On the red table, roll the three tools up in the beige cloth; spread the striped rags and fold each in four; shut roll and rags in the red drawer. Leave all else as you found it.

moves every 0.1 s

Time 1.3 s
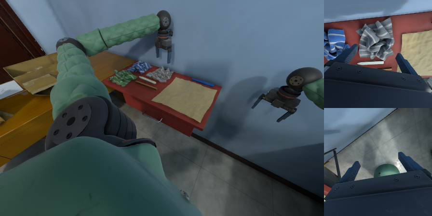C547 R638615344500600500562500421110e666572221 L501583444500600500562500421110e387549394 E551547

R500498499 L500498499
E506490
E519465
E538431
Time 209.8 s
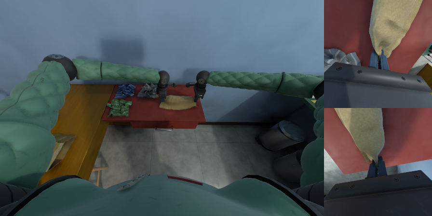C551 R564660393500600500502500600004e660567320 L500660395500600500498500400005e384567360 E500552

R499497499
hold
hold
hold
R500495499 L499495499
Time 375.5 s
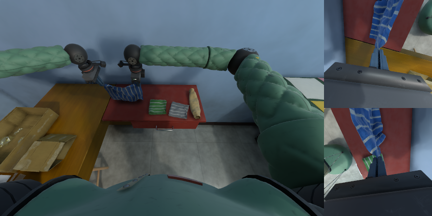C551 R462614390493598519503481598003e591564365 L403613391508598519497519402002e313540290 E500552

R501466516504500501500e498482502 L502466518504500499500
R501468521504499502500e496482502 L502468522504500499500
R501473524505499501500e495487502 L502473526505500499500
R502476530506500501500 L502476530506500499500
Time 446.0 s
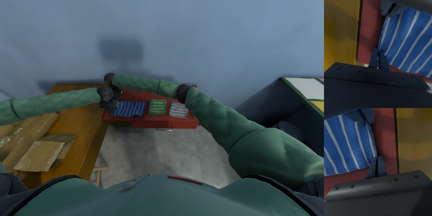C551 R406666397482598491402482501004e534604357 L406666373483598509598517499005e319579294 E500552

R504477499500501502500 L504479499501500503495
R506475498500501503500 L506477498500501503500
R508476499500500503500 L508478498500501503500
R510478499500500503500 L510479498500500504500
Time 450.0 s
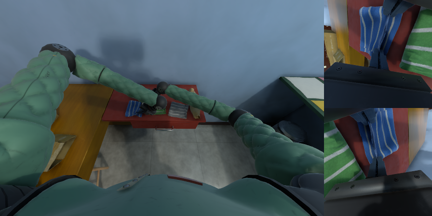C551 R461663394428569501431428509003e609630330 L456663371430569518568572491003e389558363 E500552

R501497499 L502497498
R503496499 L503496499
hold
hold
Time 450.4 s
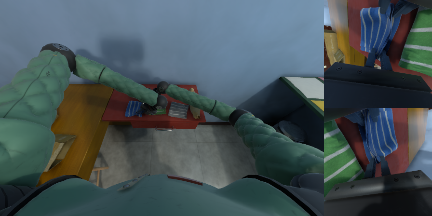C551 R461662394428569501431428509016e610630330 L457663371430569518568572491016e390557363 E500552

R500498499
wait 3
R503496499 L504496499
R507493499 L507493499
R512489499 L512489499
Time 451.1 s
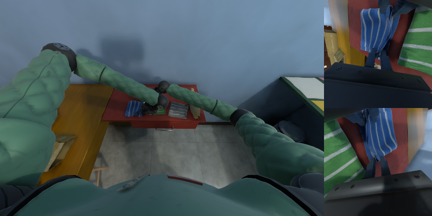C551 R463661394428569501431428509016e611629330 L459661370430569518568572491016e391557363 E500552

R515486499 L515486498
R516484498 L517484499e513494505
R515485498500500499503 L515485499500500499503e516485506
R511485499500499495500 L511485499500499495500e505485502
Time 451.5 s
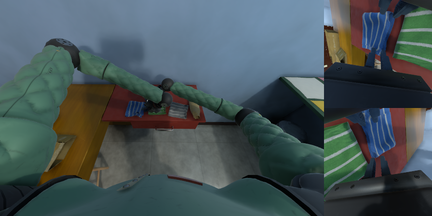C551 R469656394429570501430429509016e617626329 L465656370430569518569572491019e395553365 E500552

R507485499499498490505 L507485498499499490505
R502484499498498486500 L502484499499498486500
R499487498498498484500 L499487498499498484500
R498487498499498486500 L498488498499498486500
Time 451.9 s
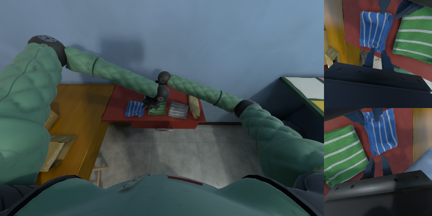C551 R471650393443582497418444509021e614618337 L467650370445582515582556492021e386550362 E500552

R499490499499499489500 L498491499499499490500
R500495499 L500495499499500494500
hold
L502499499500500500500
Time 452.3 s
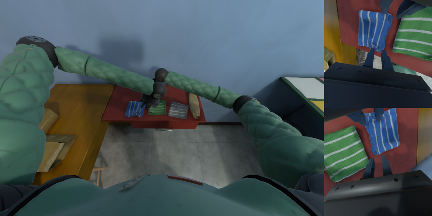C551 R471649393449586496414450509021e612613341 L466649370451586514586550492021e379550359 E500552

hold
hold
hold
R499498499 L499499499
R499498498 L499500499
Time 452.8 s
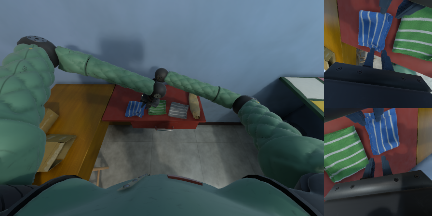C551 R470649393449586496414450509021e611613341 L466649370451586514586550492021e379550359 E500552

hold
R500499499
hold
hold
R508497499499503498503 L502497496499503499500
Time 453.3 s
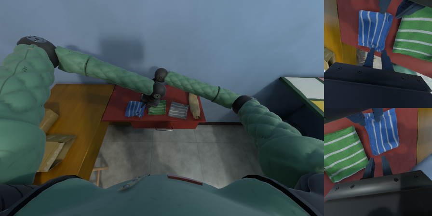C551 R470649393449586496414450509021e611613341 L466649370451586514586550492021e379550359 E500552

R518495499498507496504 L505496492497507498500
R530493499497512493500e506496499 L508495489496511496500e498497499
R537492498496515491500e520489496 L510495486494514495500e497496499
R540492497495516491500e523485496 L510495485494516495500
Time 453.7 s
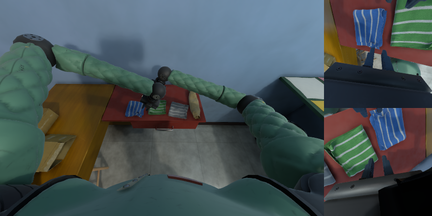C552 R481647393457590499412458524025e618610339 L469648366457589515586545477021e378548358 E500552

R540492497495517491504 L510495485494516495503
R537494496494517491500 L511497486493516495500
R536493496494517491500 L511498486493516495500
R534494496495517491500 L511498487494516495500
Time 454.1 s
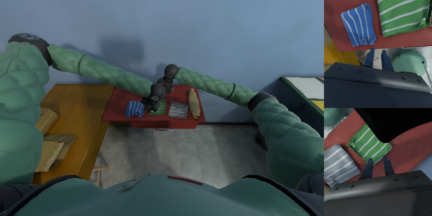C551 R496644392468595501417472548029e627605337 L473647360467593515581536453021e375547357 E500552

R532495496495517491505 L511498487495516495503
R530496495496518493500 L511499488498514497503
R529496494497519495503 L512501488500513499500e509500505
R529496493498519496500 L513502487501513500500e513499507
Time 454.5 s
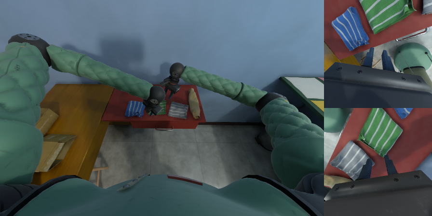C551 R510643390478598502430483570037e634602333 L478647356475595518570531436024e377547358 E500552

R528496492497519497500 L513502488502512500500
R527496491497519497500 L513503487502512499500
R525496490498519496506 L513505487502512499500
R525496490498520496500 L513505488502513499500
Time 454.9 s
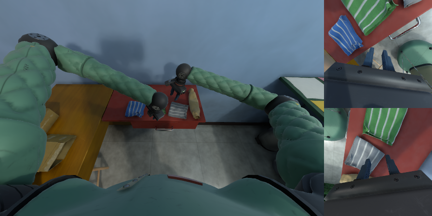C551 R521642387484599504452488587043e641601327 L483649351479595524558532425024e381548360 E500552

R524496489497519497500 L513506488502513499500
R524497488497519497500 L514507488502513499500
R522497488497519496505 L513507489502512500500
R522497488497520496500 L512508490501512500500e513504506
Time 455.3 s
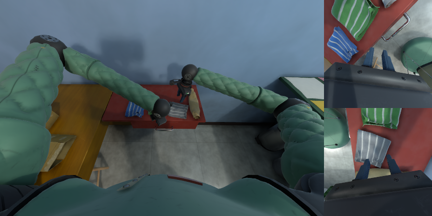C551 R531641382489599504478494597048e648600322 L489652346485594531543534416024e388550363 E500552

R520497488498519496503 L512507491501512499500e513502505
R520497488498519496500 L511508492502513499500
R519497488497519496503 L510508492502513499500
R517498488497519497500e508497493 L509508494502513499500
